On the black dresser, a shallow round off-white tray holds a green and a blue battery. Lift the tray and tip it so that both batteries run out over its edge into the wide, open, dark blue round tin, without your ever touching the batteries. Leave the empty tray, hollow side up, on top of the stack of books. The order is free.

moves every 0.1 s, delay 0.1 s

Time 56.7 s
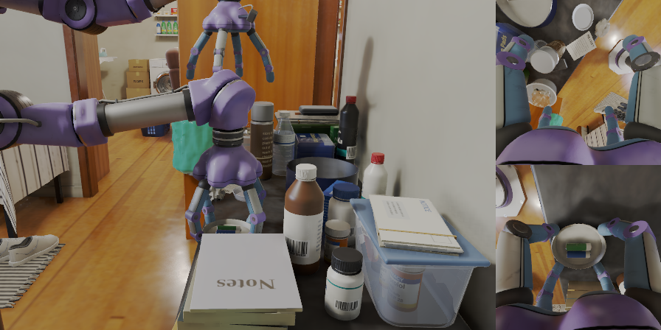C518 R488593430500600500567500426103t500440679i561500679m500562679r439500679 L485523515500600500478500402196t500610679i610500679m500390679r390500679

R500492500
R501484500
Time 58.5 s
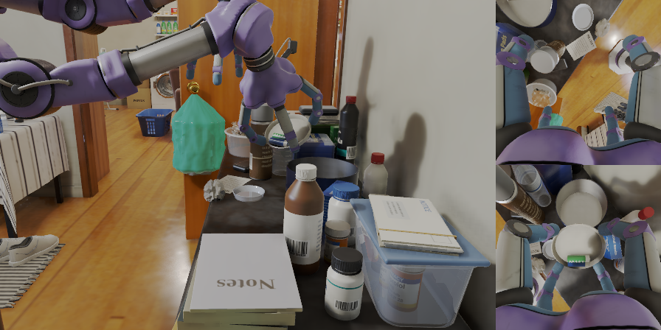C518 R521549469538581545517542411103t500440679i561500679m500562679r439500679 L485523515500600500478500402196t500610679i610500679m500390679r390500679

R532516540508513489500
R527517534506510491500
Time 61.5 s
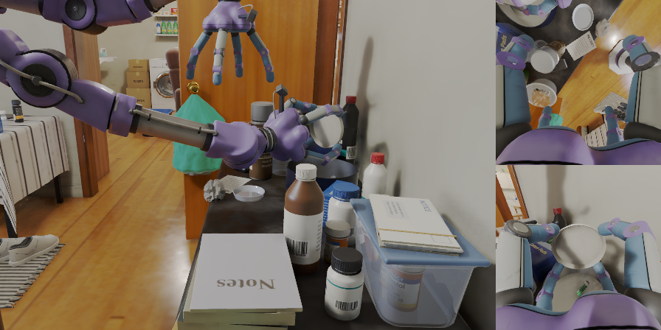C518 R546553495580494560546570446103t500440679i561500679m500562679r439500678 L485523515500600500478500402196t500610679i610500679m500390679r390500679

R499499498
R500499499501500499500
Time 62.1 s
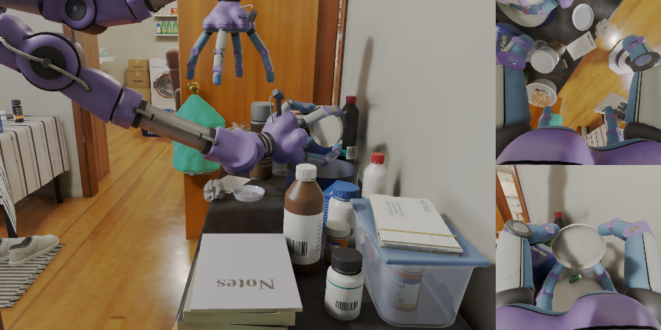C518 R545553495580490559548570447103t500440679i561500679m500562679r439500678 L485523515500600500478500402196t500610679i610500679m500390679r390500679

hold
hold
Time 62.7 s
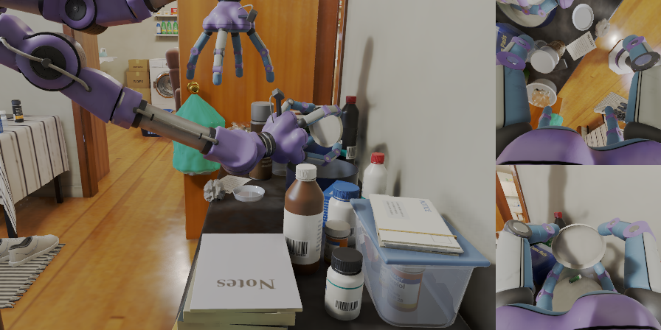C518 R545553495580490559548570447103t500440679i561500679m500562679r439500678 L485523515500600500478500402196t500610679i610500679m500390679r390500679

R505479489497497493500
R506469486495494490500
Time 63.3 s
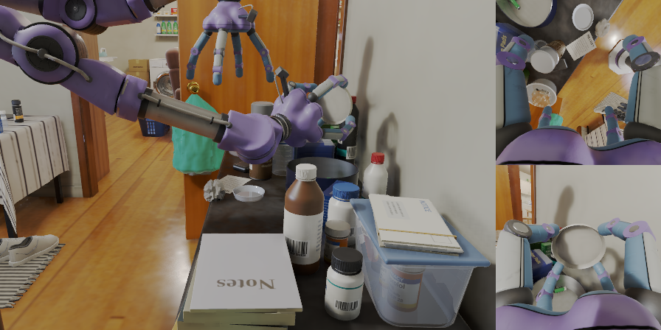C518 R547534486568483572568551448103t500440679i561500679m500562679r439500678 L485523515500600500478500402196t500610679i610500679m500390679r390500679

R490462452477481495500
R488473443476484501500
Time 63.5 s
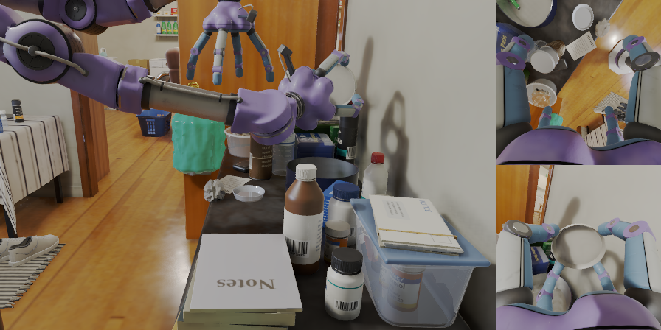C518 R546521477554491584581535452103t500440679i561500679m500562679r439500678 L485523515500600500478500402196t500610679i610500679m500390679r390500679

R485486437477488507500
R484493436479492511500
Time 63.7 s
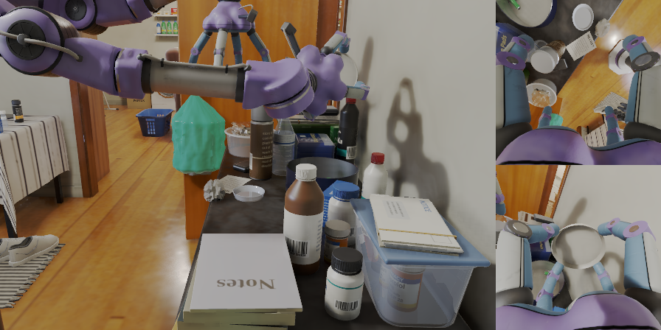C518 R544518468547503588584530455103t500440679i561500679m500562679r439500678 L485523515500600500478500402196t500610679i610500679m500390679r390500679

R482500436481496513500
R480503437483499515500
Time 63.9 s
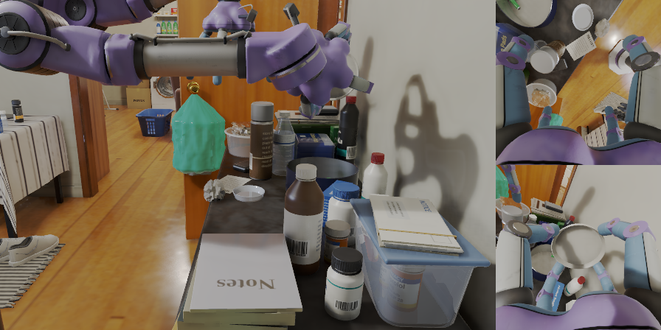C518 R540517455541520589585529455103t500440679i561500679m500562679r439500678 L485523515500600500478500402196t500610679i610500679m500390679r390500679

R477507438484501516500
R475508440484503516500
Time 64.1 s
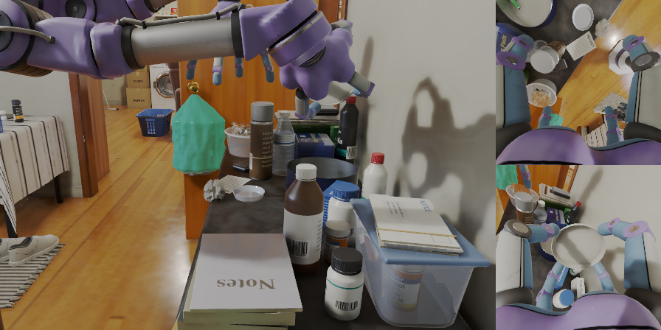C518 R536518441537535586582532452103t500440679i561500679m500562679r439500678 L485523515500600500478500402196t500610679i610500679m500390679r390500679

R473511442484504516500
R472512443484505515500
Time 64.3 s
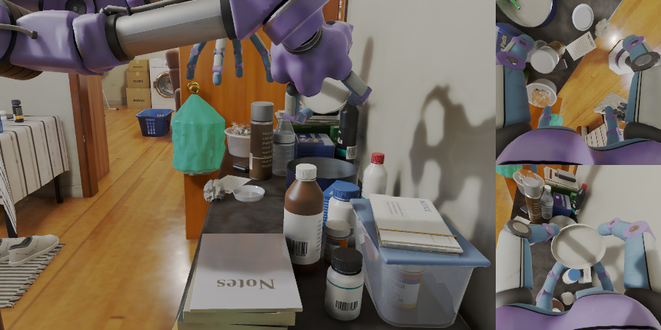C518 R531520429534548580577535446103t500440679i561500679m500562679r439500678 L485523515500600500478500402196t500610679i610500679m500390679r390500679

R472514443483507515500
R472516444482508515500
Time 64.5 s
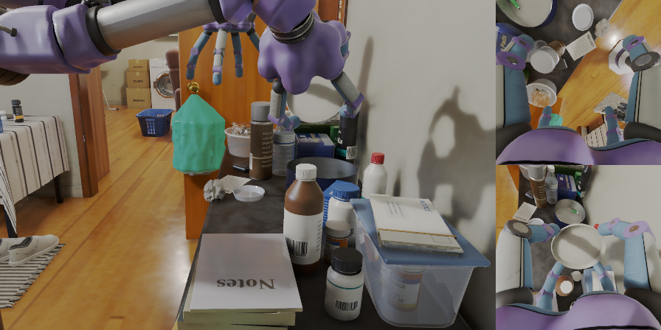C518 R525523416532561573571536439103t500440679i561500679m500562679r439500678 L485523515500600500478500402196t500610679i610500679m500390679r390500679

R473521446480509515500
R474525448479510514500
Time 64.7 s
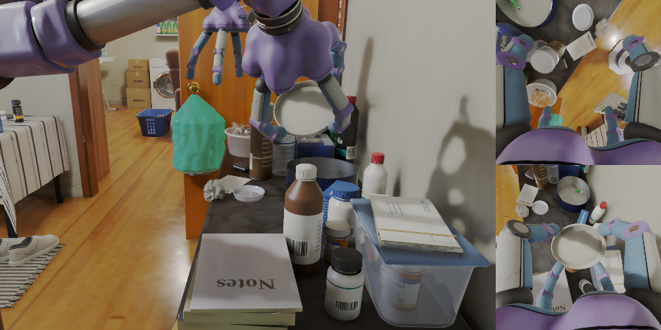C518 R519526404529572562563535431103t500440679i561500679m500562679r439500678 L485523515500600500478500402196t500610679i610500679m500390679r390500679

R475531451478510514500
R475538455477509514500
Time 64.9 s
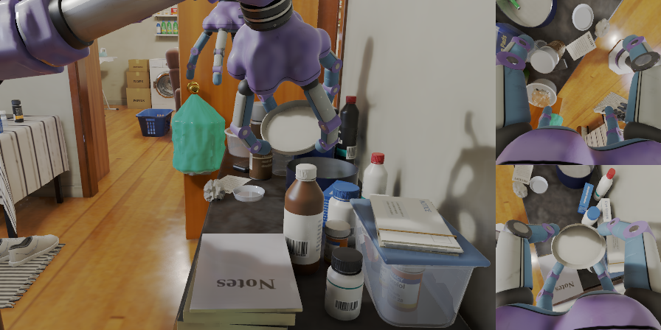C518 R514532393526583549555529422103t500440679i561500679m500562679r439500678 L485523515500600500478500402196t500610679i610500679m500390679r390500679

R476545463477508514500
R476551471477507514500
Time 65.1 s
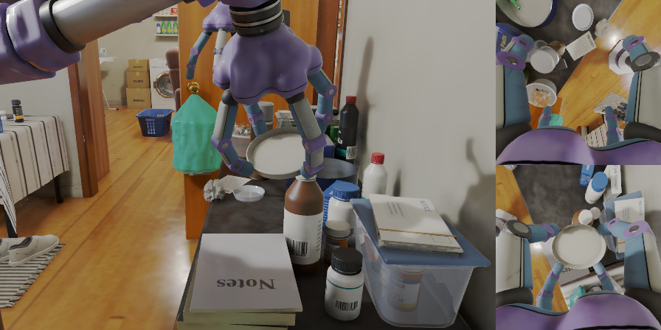C518 R508539383520592533547521414103t500440679i561500679m500562679r439500678 L485523515500600500478500402196t500610679i610500679m500390679r390500679

R479553482480505513500
R482552491484502511500
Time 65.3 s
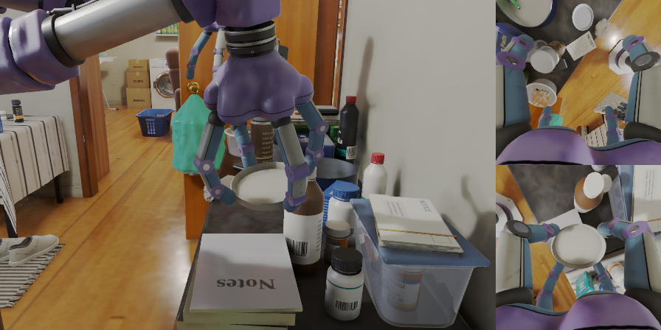C518 R503550376512598517540511409103t500440679i561500679m500562679r439500678 L485523515500600500478500402196t500610679i610500679m500390679r390500679

R487545497489501507500i486500498m499485497r513501498
R492536500494500504500
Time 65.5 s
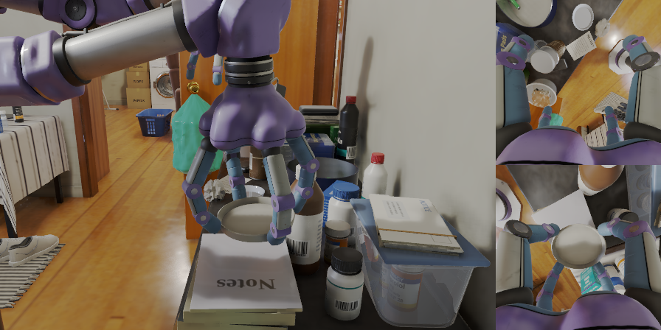C518 R499561373504600506538504408103t500440679i561500679m500562679r439500678 L485523515500600500478500402196t500610679i610500679m500390679r390500679

R496525502497500502500
R498516501
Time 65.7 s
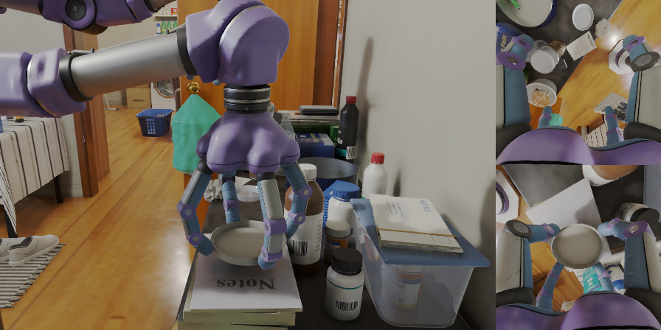C518 R497568373501600501538500407103t500440679i561500679m500562679r439500678 L485523515500600500478500402196t500610679i610500679m500390679r390500679

R499507501
hold
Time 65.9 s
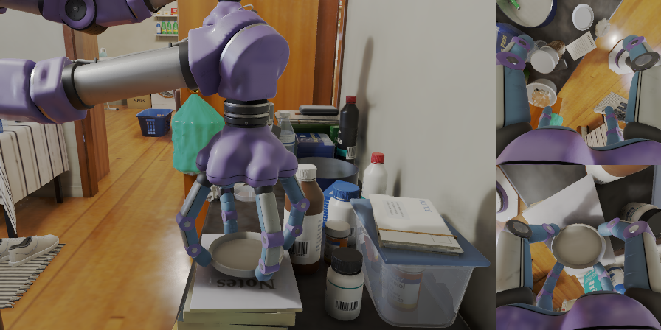C518 R497572373500600500538500407103t500440679i561500679m500562679r439500678 L485523515500600500478500402196t500610679i610500679m500390679r390500679

hold
hold
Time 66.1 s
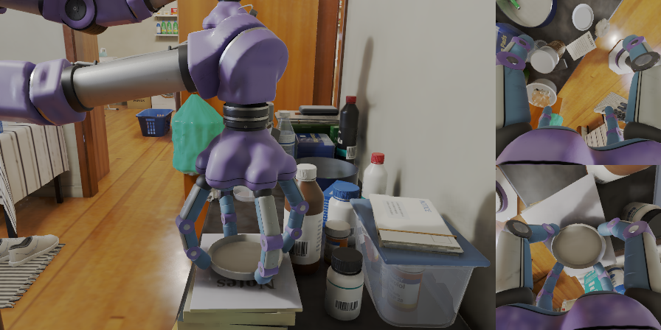C518 R497573373500600500538500407103t500440679i561500679m500562679r439500678 L485523515500600500478500402196t500610679i610500679m500390679r390500679

R500502500
R500505500
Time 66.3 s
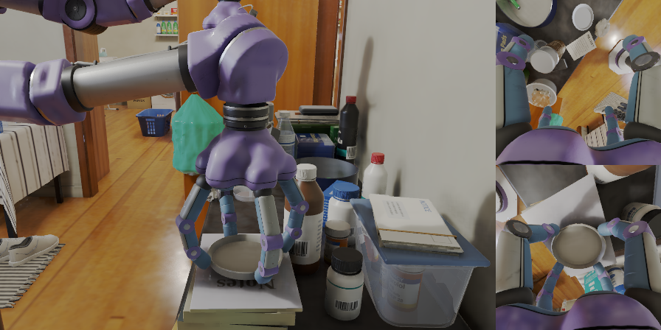C518 R497573373500600500538500407103t500440679i561500679m500562679r439500678 L485523515500600500478500402196t500610679i610500679m500390679r390500679

R500506501500500501500
R500506501
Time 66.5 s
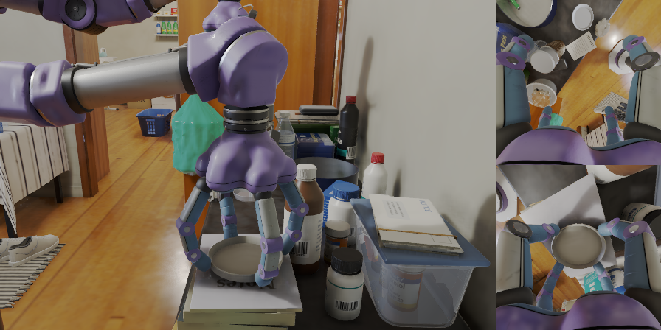C518 R496574373500600500538500407103t500440679i561500679m500562679r439500678 L485523515500600500478500402196t500610679i610500679m500390679r390500679

R500505500
R500505499
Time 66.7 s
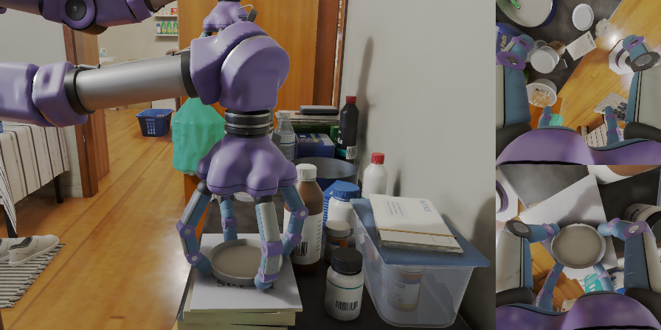C518 R497575373499600500538500407103t500440679i561500679m500562679r439500678 L485523515500600500478500402196t500610679i610500679m500390679r390500679

R500506499
R500500500
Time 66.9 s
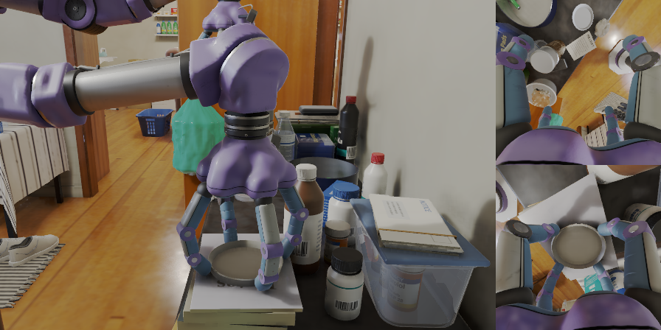C518 R497575373500600500538500407102t500440679i561500679m500562678r439500678 L485523515500600500478500402196t500610679i610500679m500390679r390500679

hold
hold
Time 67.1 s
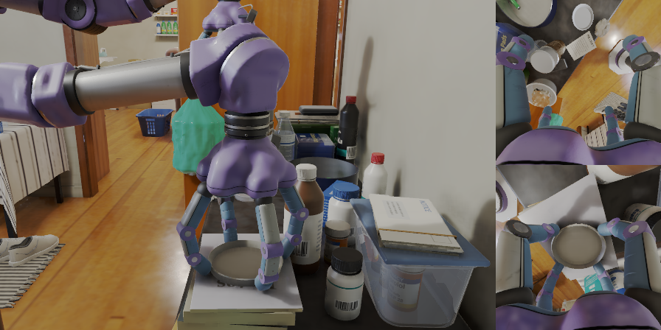C518 R497575373500600500538500407102t500440679i561500679m500562678r439500678 L485523515500600500478500402196t500610679i610500679m500390679r390500679

hold
hold
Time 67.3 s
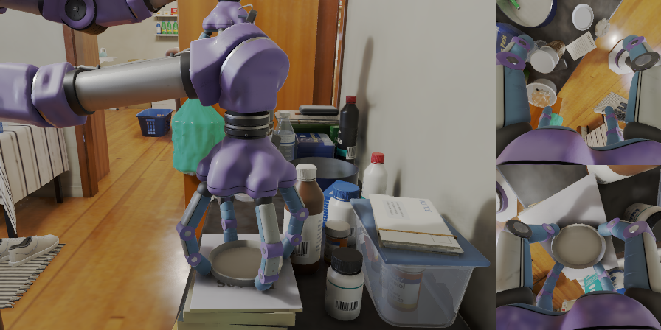C518 R497575373500600500538500407102t500440679i561500679m500562678r439500678 L485523515500600500478500402196t500610679i610500679m500390679r390500679

hold
Rt500507499i490500498m500489498r510501498
R499500499t500502500i496500500m500496500r503500500
Rt500499500i501500500m500501500r499500500
R500500500t500497500i503500500m500503500r497500500
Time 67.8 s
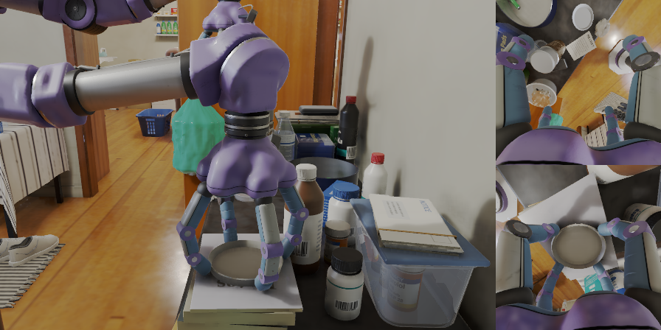C518 R497575373500600500538500407103t500439679i562500679m500562679r439500678 L485523515500600500478500402196t500610679i610500679m500390679r390500679

Rt500495500i505500500m500505500r495500500
Rt500493500i506500500m500506500r494500500
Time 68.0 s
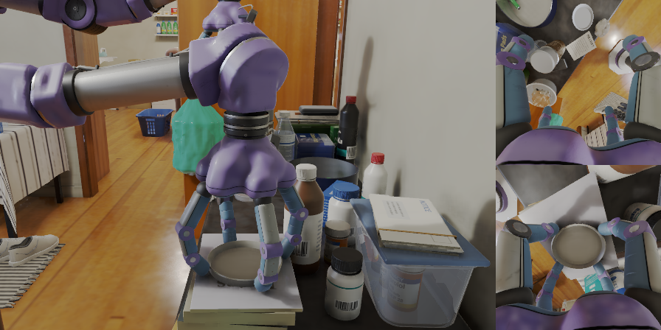C518 R496575373500600500538500407106t500438679i563500679m500564679r437500679 L485523515500600500478500402196t500610679i610500679m500390679r390500679

Rt500495500i506500500m500503500r496500500
Rt500498500i505500500
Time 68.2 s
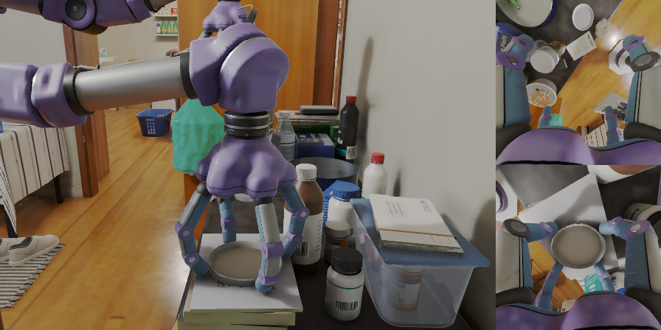C518 R496575373500600500538500407113t500434679i565500679m500567679r434500679 L485523515500600500478500402196t500610679i610500679m500390679r390500679

Rt500495500i509500500m500505500r494500500
R500497500t500493500i511500500m500507500r493500500
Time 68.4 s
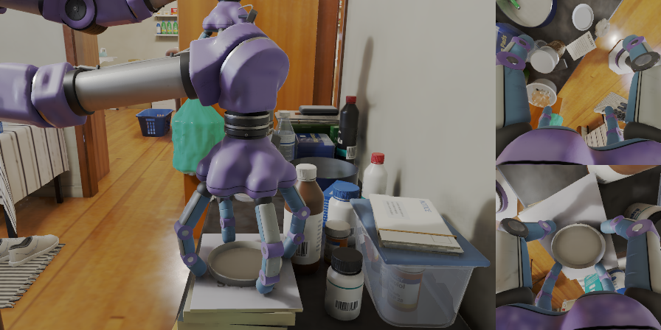C518 R496575373500600500538500407117t500432679i568500679m500568679r432500679 L485523515500600500478500402196t500610679i610500679m500390679r390500679

R500492500t500494500i511499500m500506500
R500484500i503500500
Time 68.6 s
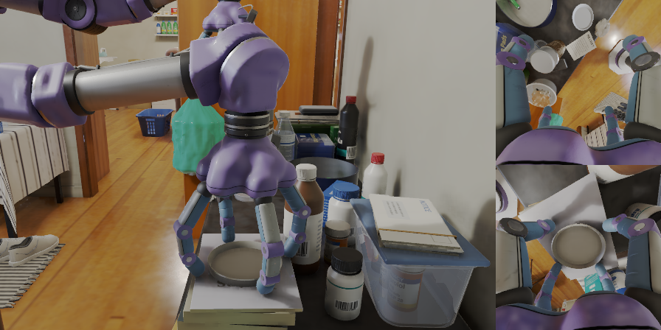C518 R496575373500600500538500407124t500428679i574500679m500571679r428500679 L485523515500600500478500402196t500610679i610500679m500390679r390500679

R500477500i498500500
R499469500i496500500
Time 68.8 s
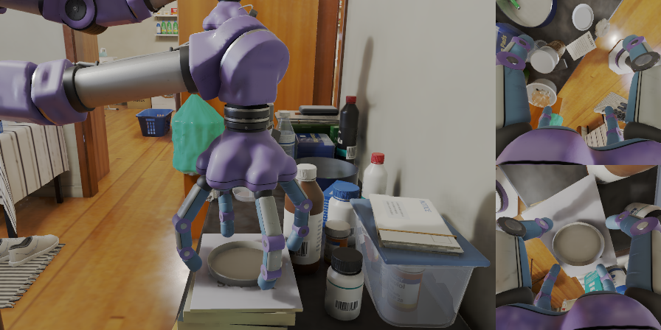C518 R496572373500600500538500407129t500426679i579500679m500574679r426500679 L485523515500600500478500402196t500610679i610500679m500390679r390500679

R498463500
R493460501
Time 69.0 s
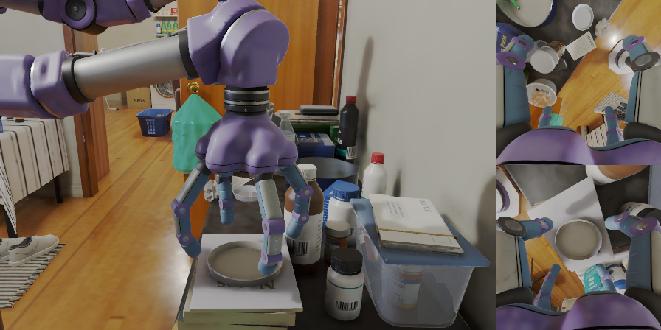C518 R496566373500600500538500407129t500426679i576500679m500574679r426500679 L485523515500600500478500402196t500610679i610500679m500390679r390500679

R489461502
R483467504
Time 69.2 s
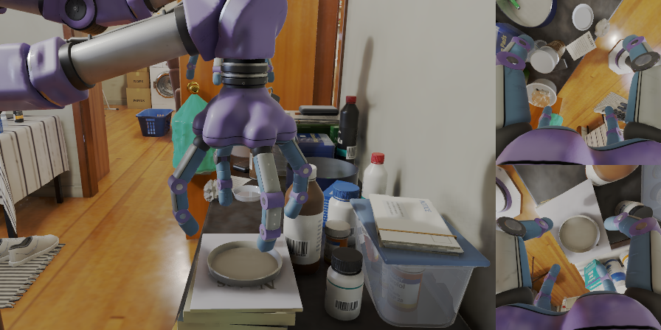C518 R495555373500600499538499407129t500425679i575500679m500574679r426500679 L485523515500600500478500402196t500610679i610500679m500390679r390500679

R480476505
R483485503
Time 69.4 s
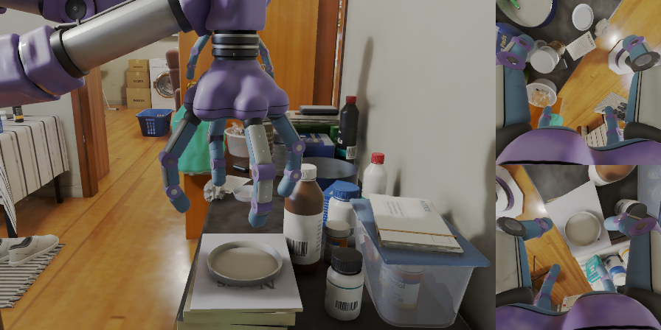C518 R492550374501600499538499407129t500425679i575500679m500574679r426500679 L485523515500600500478500402196t500610679i610500679m500390679r390500679

R489492502501500501500
R495497501
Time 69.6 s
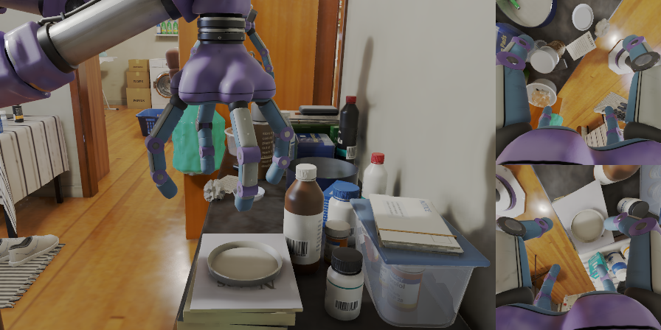C518 R488546375501600499538499407129t500425679i575500679m500574679r426500679 L485523515500600500478500402196t500610679i610500679m500390679r390500679

hold
hold
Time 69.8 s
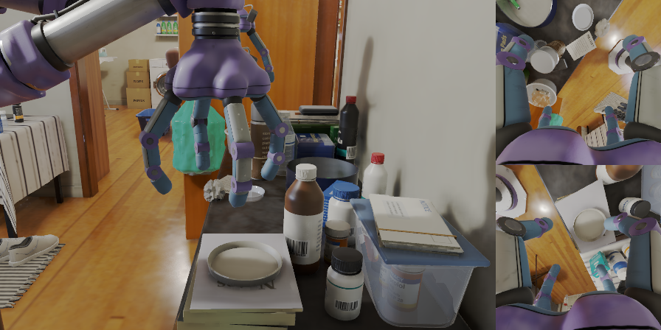C518 R487545375501600500538500407129t500425679i575500679m500574679r426500679 L485523515500600500478500402196t500610679i610500679m500390679r390500679

hold
hold
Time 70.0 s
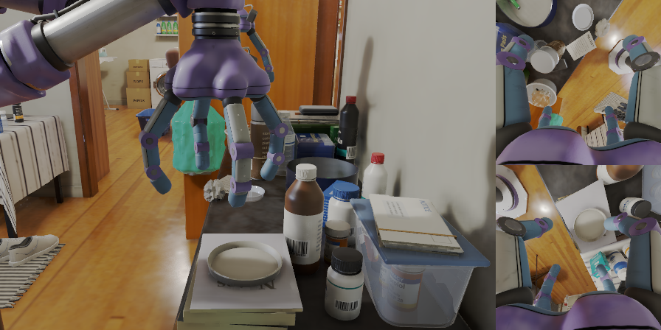C518 R487545375500600500538500407129t500425679i575500679m500574679r426500679 L485523515500600500478500402196t500610679i610500679m500390679r390500679

hold
hold
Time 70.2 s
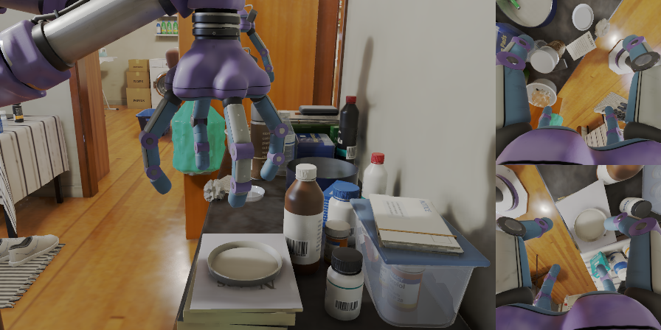C518 R487545375500600500538500407129t500425679i575500679m500574679r426500679 L485523515500600500478500402196t500610679i610500679m500390679r390500679

hold
hold
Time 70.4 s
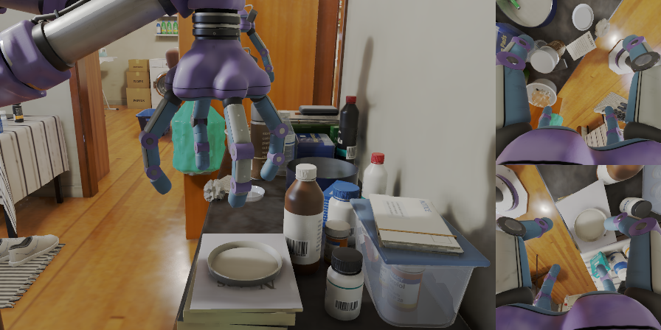C518 R487545375500600500538500407129t500425679i575500679m500574679r426500679 L485523515500600500478500402196t500610679i610500679m500390679r390500679

hold
hold
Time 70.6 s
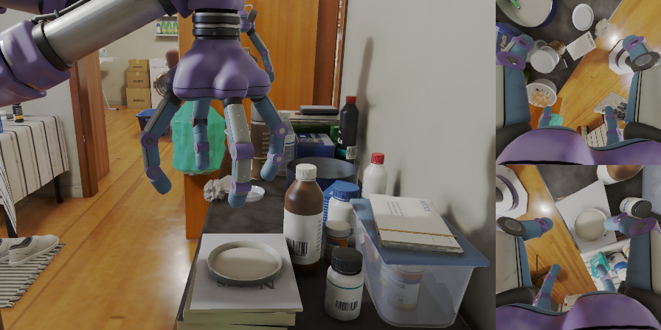C518 R487545375500600500538500407129t500425679i575500679m500574679r426500679 L485523515500600500478500402196t500610679i610500679m500390679r390500679

hold
hold
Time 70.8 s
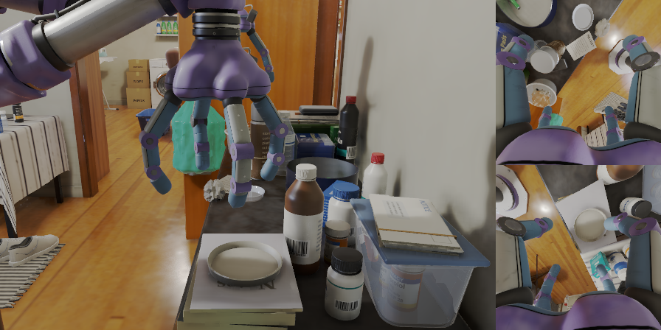C518 R487545375500600500538500407129t500425679i575500679m500574679r426500679 L485523515500600500478500402196t500610679i610500679m500390679r390500679

done
